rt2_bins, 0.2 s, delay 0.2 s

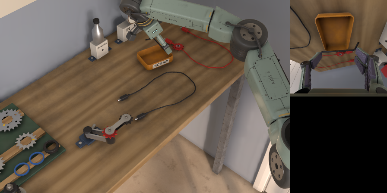R 735 -396 73, -23 -43 -87, 79 -61 9, 93. Camera 360 633 940, 27 -63 -72, -92 -39 0

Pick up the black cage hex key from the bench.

0 128 128 128 128 128 128 77
